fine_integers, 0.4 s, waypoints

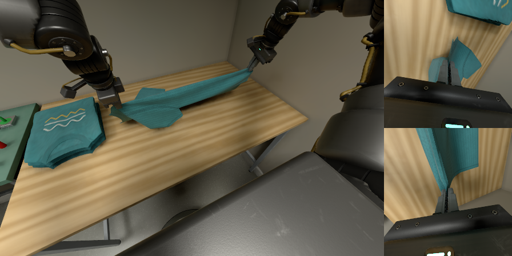R 593 -575 1007, 33 1 -94, 94 2 33, 4. L 579 56 1007, 33 1 -94, 94 2 33, 4. Base. Head -25 51. Camera 120 -33 1333, 57 -27 -77, -42 -91 0
59291,-57513,100708,20243,20632,3512,377,57891,5633,100651,20208,20663,3548,394,0,0,0,-4341,8845

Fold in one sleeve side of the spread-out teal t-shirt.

56149,-57158,97708,20448,20855,3177,0,54749,5988,97651,20422,20930,3172,392,-2,0,-11,-4341,8845
